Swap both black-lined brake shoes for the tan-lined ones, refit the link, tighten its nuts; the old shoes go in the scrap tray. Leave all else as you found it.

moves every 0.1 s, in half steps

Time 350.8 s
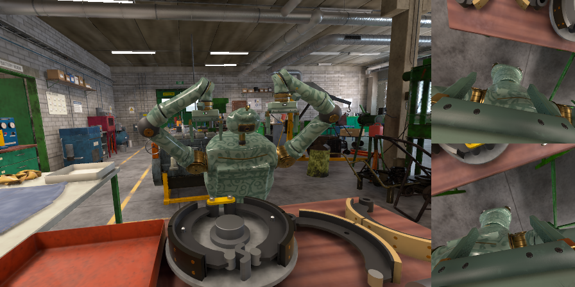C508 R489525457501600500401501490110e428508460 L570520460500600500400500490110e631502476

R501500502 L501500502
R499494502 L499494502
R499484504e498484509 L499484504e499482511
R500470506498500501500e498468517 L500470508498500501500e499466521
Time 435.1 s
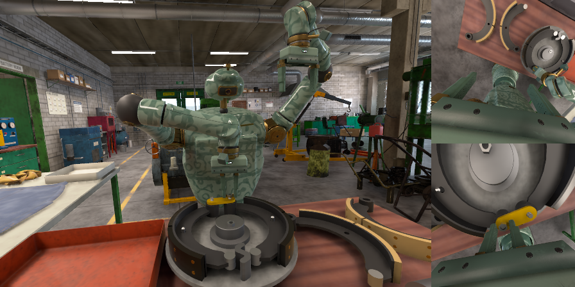C508 R509564400500600500401500513026e439492396 L567483411500600500405500469110e610458461

R499498502498614501500
R499498502500614500500
R500500500499612498500
R500500500499612498500
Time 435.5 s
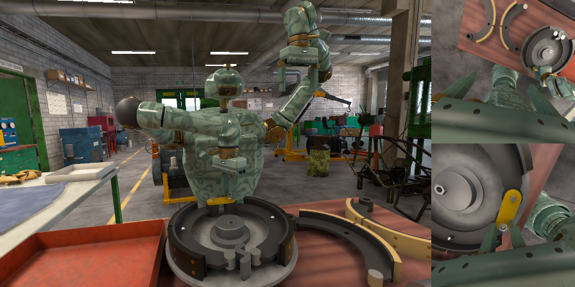C508 R509564400500600500443500582026e439494395 L567483411500600500405500469110e610458461

R501500502500614500500
R501500502498614501500
R500498500498612501500
R498498501500612500500e498506499
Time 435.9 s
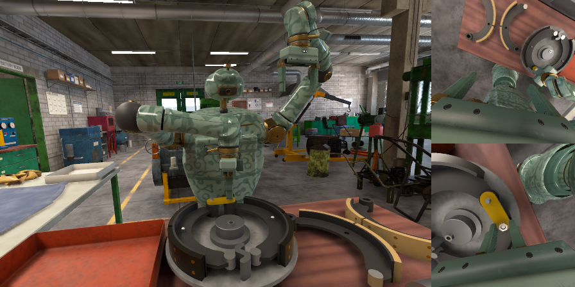C508 R509564400500600500523500597026e438497394 L567483411500600500405500469110e610458461

R498500501500614500500
R501500502498614501500
R501500502498614501500
R501498502498614501500
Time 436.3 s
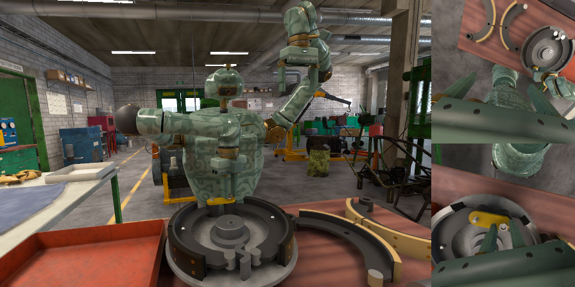C508 R509564400499600500588501548026e438500393 L567483411500600500405500469110e610458461

R501498502498612499500
R501500502499612498500
R500500500500614500500
R500500500500614500500
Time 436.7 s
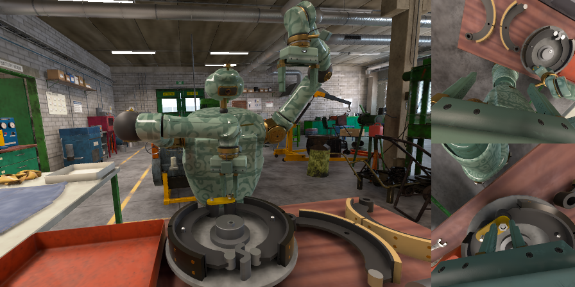C508 R509564400500600500594500467026e438504393 L567483411500600500405500469110e610458461

R501498502500614500500
R499498502498614501500
R500500500498608501500
R500500500500588500500
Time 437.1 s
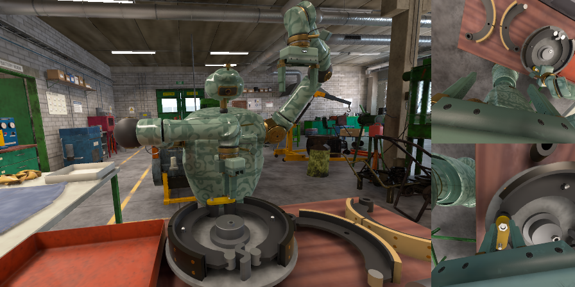C508 R509564400500600500542500409026e438509392 L567483411500600500405500469110e610458461

R501500502500564500474
R499498502500536500500
R501500502500506500500
R501498502500456500500
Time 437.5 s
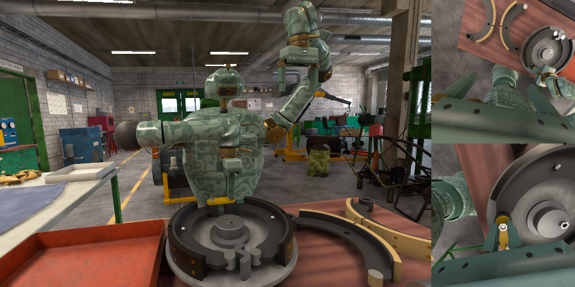C508 R509564400499600500525500403018e438511391 L567483411500600500405500469110e610458461

R501498502500410500500
R501498502500390500500
R501498502500386500500
R501498502502386499500
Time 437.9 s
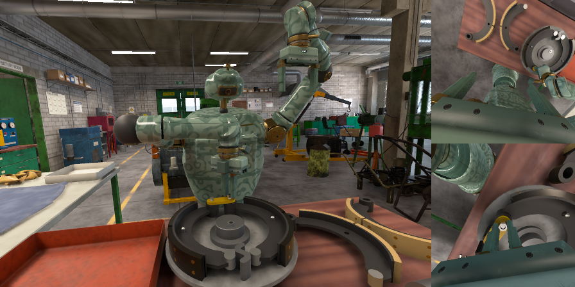C508 R509564400500600500587500451018e438506392 L567483411500600500405500469110e610458461

R499498502502386499500
R499500502501386502500
R499500502501388502500
R499500502501388502500
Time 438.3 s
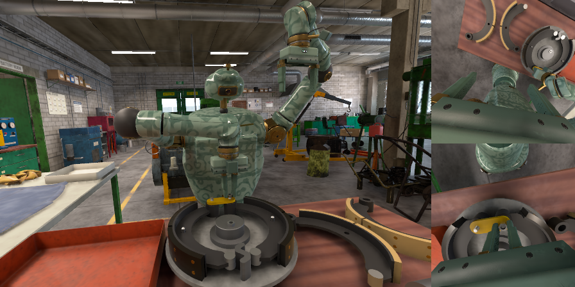C508 R509564400500600500595500531018e438502393 L567483411500600500405500469110e610458461

R498500501501386502500
R498500501501386502500
R498500501501388502500
R498500501501386502500
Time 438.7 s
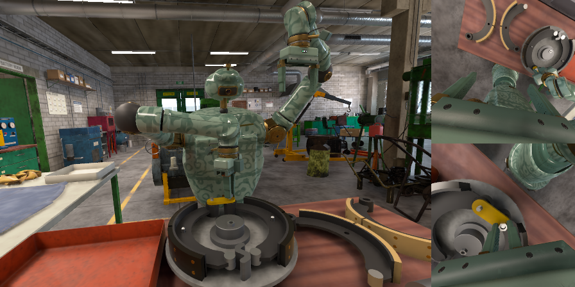C508 R509564400501600500540500592018e438498394 L567483411500600500405500469110e610458461

R498500501501386502500
R498500501501388502500
R498500501501388502500
R498498501501386502500
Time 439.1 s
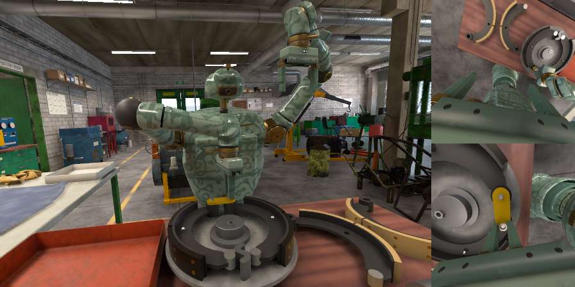C508 R509564400500600500459500591017e439495395 L567483411500600500405500469110e610458461

R498498501501386502500
R498498501500386500500
R498496501500386500500
R498496501500388500500
